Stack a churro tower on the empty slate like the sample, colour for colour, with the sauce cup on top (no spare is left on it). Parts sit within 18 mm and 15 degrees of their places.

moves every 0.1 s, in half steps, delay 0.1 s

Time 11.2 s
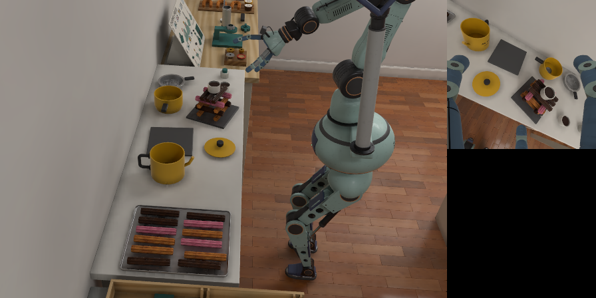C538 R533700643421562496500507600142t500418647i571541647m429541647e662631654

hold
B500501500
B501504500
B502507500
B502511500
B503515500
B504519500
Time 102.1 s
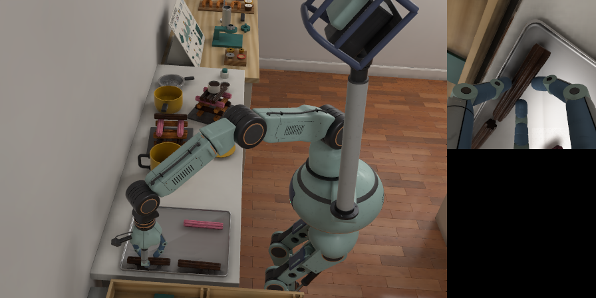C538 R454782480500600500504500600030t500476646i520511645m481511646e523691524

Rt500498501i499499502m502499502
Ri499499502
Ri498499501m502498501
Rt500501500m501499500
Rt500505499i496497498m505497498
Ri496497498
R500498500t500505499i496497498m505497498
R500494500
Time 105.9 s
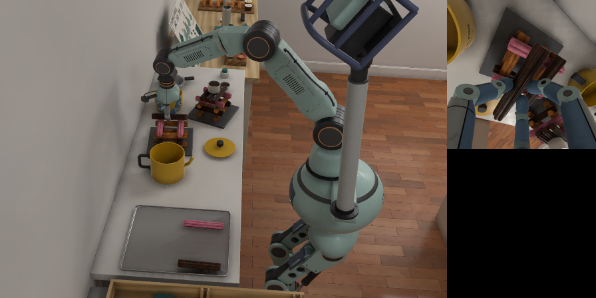C538 R460748624500598521499479598020t500478646i513509645m487509646e536655587

R500518521
hold
R500500500
hold
R500502500
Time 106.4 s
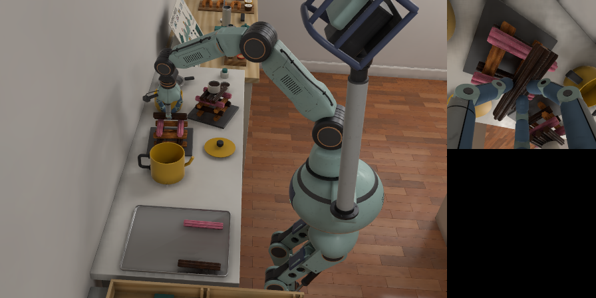C538 R460752630499598522499478598020t500478646i513509645m487509646e535657589

R499516498
R499530498
R500532500
R500526500
R500514500t500502499i500499499m500499499
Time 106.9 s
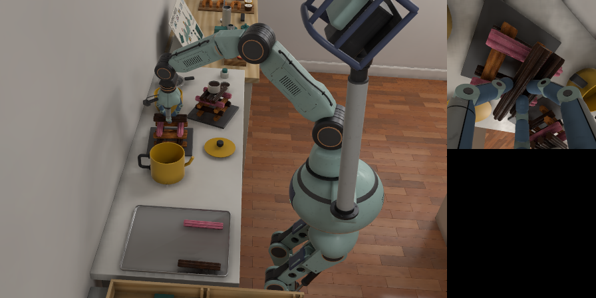C538 R460757630499598522499478598020t500478646i513509645m487509646e533659590

Rt500499500i504501501m496501501
R500500500t500498500i507503501m492503501
Ri507503501m492503501
hold
R500496500
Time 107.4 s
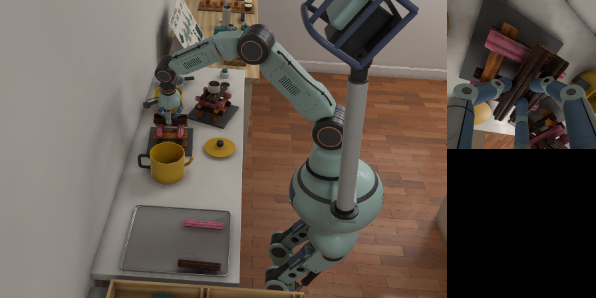C538 R460759630499598522499478598030t500476646i519511646m480511647e533660590

R501478496m499500500
R502458487t500497500i503502500m497502500
R509458453
R515470420496502499500
R520482402
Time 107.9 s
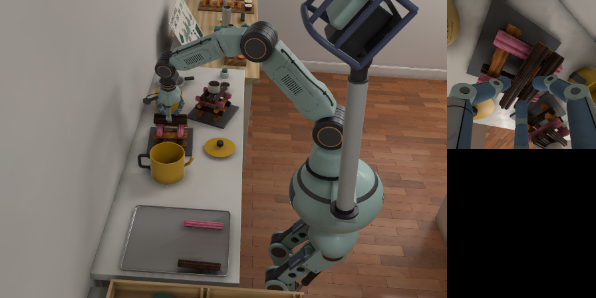C538 R461752625499598522499478598037t500474646i522513646m477513647e536656587

R521492397496502499500t500499500
R522498393494502500500
R522502393494502500500
R522504395496502499500
R522506393496502499500
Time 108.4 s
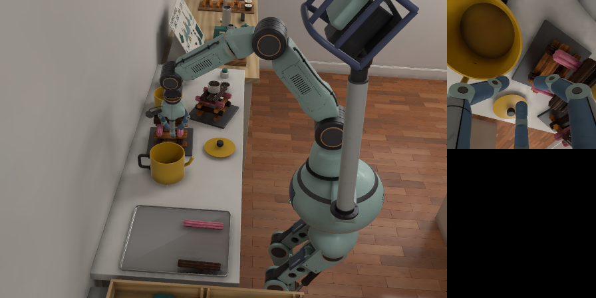C538 R467750597499598518501482598039t500473646i523514646m476514647e542648576

R522508393494502500500
R522510393494502500500
R520510394494502500500
R521510396494502500500
R522512395494502500500
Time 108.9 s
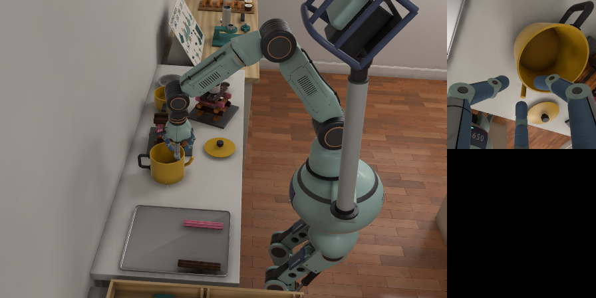C538 R473752568499599514503486599039t500473646i523514646m476514647e545645566

R523514397496502499500
R522514395496502499500
R522516395494502500500
R522516395494502500500
R522518395494502500500
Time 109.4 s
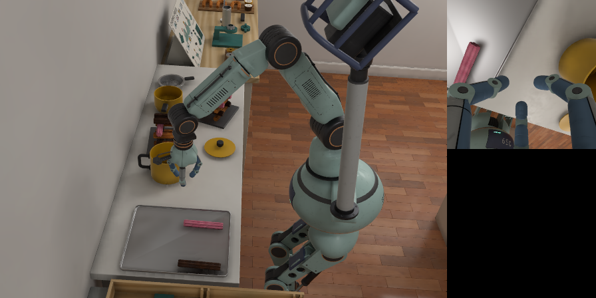C538 R479756539499600510504490599039t500473646i523514646m476514647e546645556

R522520395494502500500
R521520396494502500500
R519522398
R521524396494502500500
R521526397494502500500
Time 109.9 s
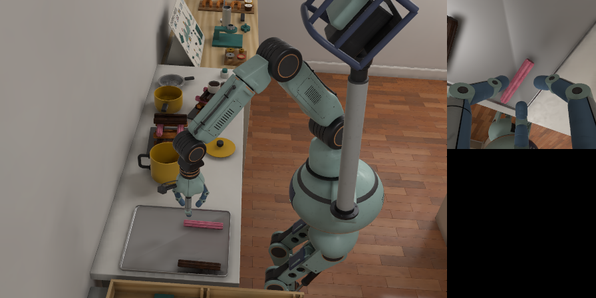C538 R486762508500600505506495600039t500473646i523514646m476514647e544651541

R523528397494502500500
R521530404
R518530413496500499500
R515530431496500499500
R510526451496502501500
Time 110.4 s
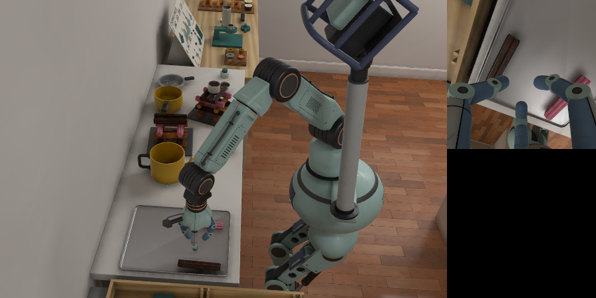C538 R491769484500600502507498600039t500473646i523514646m476514647e543657529

R506514477
R502504493
R500500500
hold
R500504500
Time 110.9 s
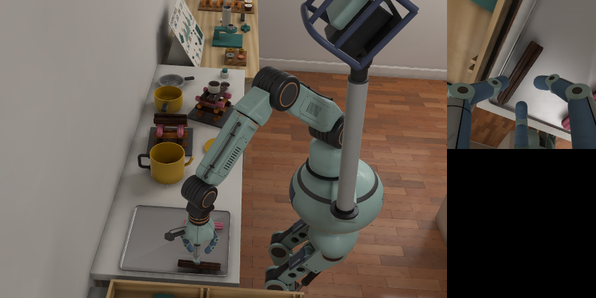C538 R492773477500600500508500600039t500473646i523514646m476514647e542660525

R500522500
R502542501500502500500
R502544501
R502534499
R500518500
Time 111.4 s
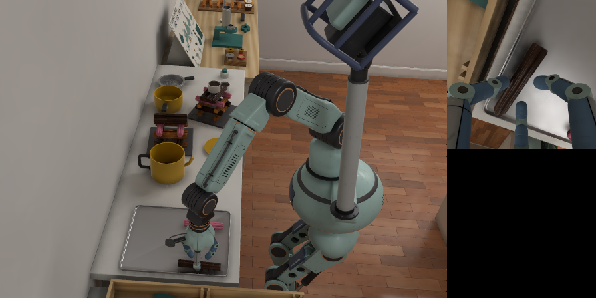C538 R492781477500600500509500600039t500473646i523514646m476514647e540664524

hold
hold
Rt500505500i495497500m505497500
Ri497498500m504498500
Rt500503499i495497498m505497498
Rt500504500i497498500m504498500
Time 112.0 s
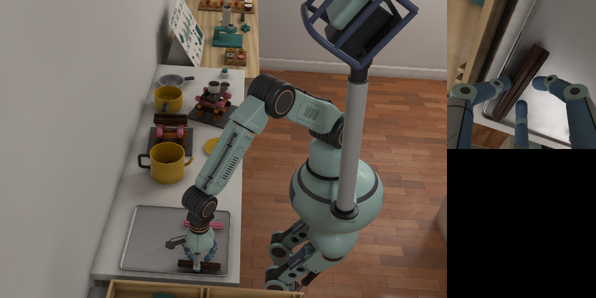C538 R492782477500600500509500600031t500477646i520512646m479512647e539665523

Ri497498500m504498500
Rt500503501
Rt500498500i497498500m504497500
Ri496497500
Rt500501500i498499500m501499500
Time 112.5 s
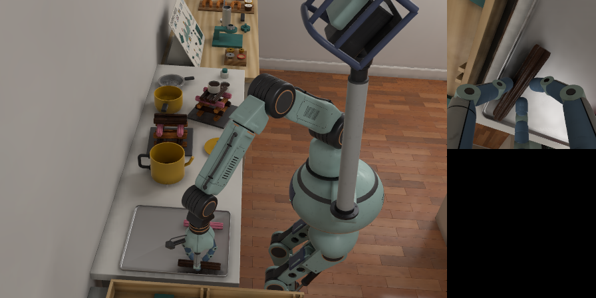C538 R492782477500600500509500600025t500477647i517510647m484510647e539665523

Rt500506498i497498498m504498497
Rt500507498i497498498m504497497
R500500500m504497498
R501494502
R499476504
R498458513
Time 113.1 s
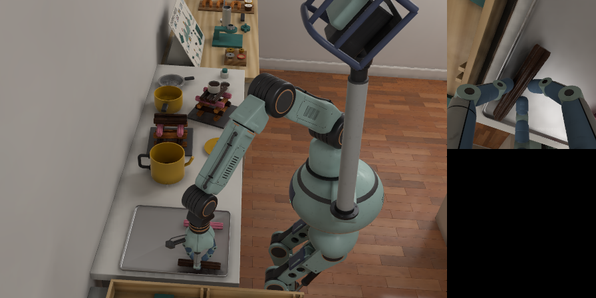C538 R492781477500600500509500600021t500479646i515510646m485510646e540664523

R492454542502500499500
R484460572
R477464589504498499500
R477466597
R478466601506498500500
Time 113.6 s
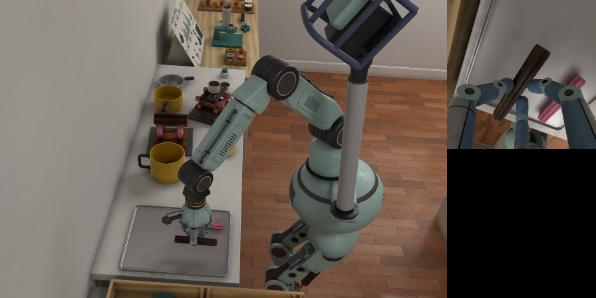C538 R489770493500600502508498600021t500479646i515510646m486510646e542656533

R478468601506498500500
R478470599506498500500
R478472599506498500500
R478472599
R478472599504498499500
